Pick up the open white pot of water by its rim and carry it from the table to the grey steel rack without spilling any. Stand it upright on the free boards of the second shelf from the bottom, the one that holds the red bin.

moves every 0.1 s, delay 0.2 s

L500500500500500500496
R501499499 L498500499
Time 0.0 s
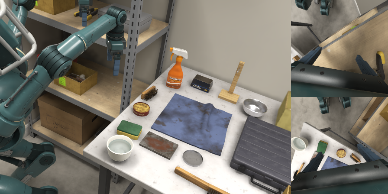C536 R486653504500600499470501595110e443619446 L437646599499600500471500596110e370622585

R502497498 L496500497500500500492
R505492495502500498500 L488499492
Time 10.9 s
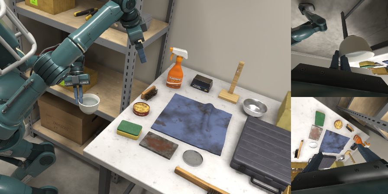C536 R511620484532590530471479594110e445616432 L449710511520578441598481509007e398705595

L509530547501493499500
L514529546501494500500
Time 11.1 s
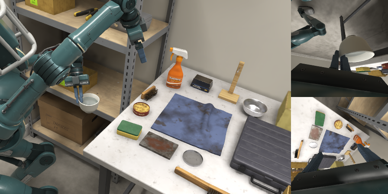C536 R511620484532590530471479594110e445616432 L448719523524578442597481514007e381706601

L519527546500495500500
L521525546500496500500
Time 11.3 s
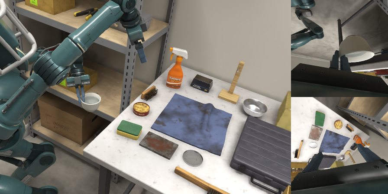C536 R511620484533590530471479594110e445616432 L450725533527578444596481519007e374706602

L524522546
L526520545
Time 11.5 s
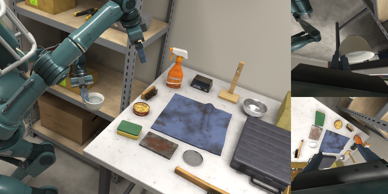C536 R511620484532590530471479594110e445616432 L454731543528578444596481522007e372706602

L528517545
L528516546
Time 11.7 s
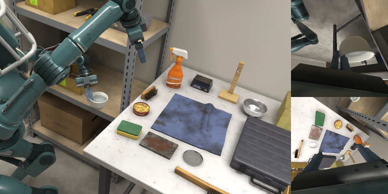C536 R511620484533590530471479594110e445616432 L459736553529578445596481523007e373707602

L528515547
L527514546
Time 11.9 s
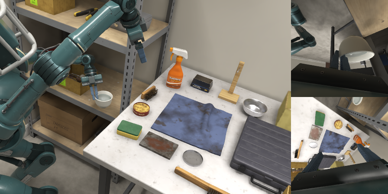C536 R511620484533590530471479594110e445616432 L464739560529578445595481523007e375708601

L526515544
L524517540
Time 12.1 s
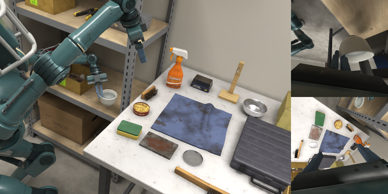C536 R511620484533590530471479594110e445616431 L469742570529578445595481523007e379709600

L519518533
L515519526
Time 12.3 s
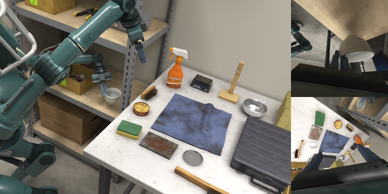C536 R511620484533590530471479594110e445616431 L476746581529578445595481523007e388709597

L511518517
L507516510
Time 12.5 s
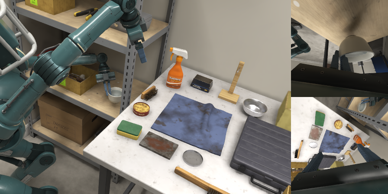C536 R511620484533590530471479594110e445616431 L479751588529578445595481523007e393709595

L503512505
L502509502
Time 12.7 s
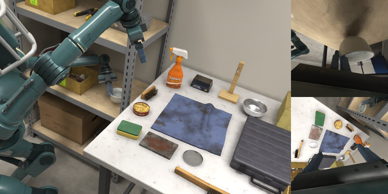C536 R511620484533590530471479594110e445616431 L481755591529578445595481523007e396710593

L501506501
L500507501
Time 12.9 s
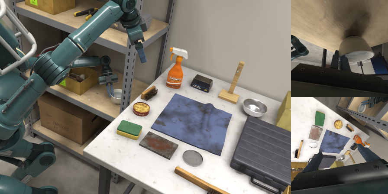C536 R511620484533590530471479594110e445616432 L482757592529578445595481523007e397710593

hold
hold
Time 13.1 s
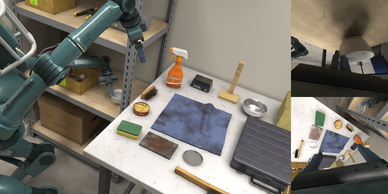C536 R510620484533590530471479594110e445616432 L482757592530578445595480523007e397710593

hold
hold
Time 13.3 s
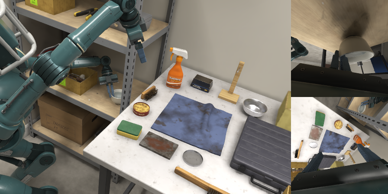C536 R510620484533590530471479594110e445616431 L482757593530578445595479523007e397710593

hold
hold
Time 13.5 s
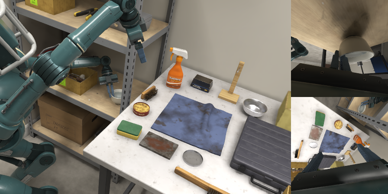C536 R510620484533590530471479594110e445616431 L482757593530578445595480523007e397710593

L499504500
L499502500501500502527
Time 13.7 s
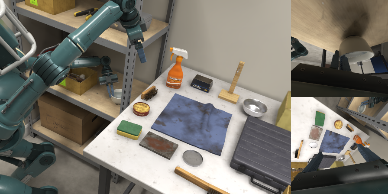C536 R510620484533590530471479594110e445616431 L482757593530578445595480523007e397710593

hold
L500500499
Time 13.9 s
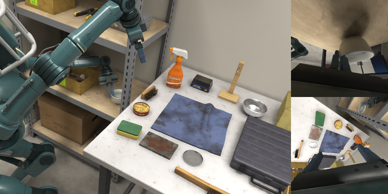C536 R511620484533590530471479594110e445616432 L482757593530578445595480523008e397710593

hold
hold
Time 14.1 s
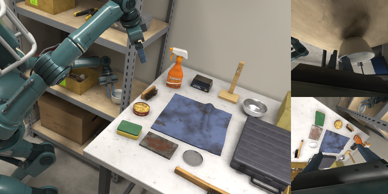C536 R511620484533590530471479594110e445616432 L482757593529579445595481523026e398710593

hold
hold
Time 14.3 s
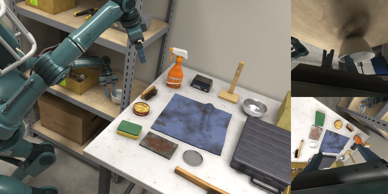C536 R511620484533590530471479594110e445616432 L482757592529579445595481523034e398710593

L499498501
L498495503
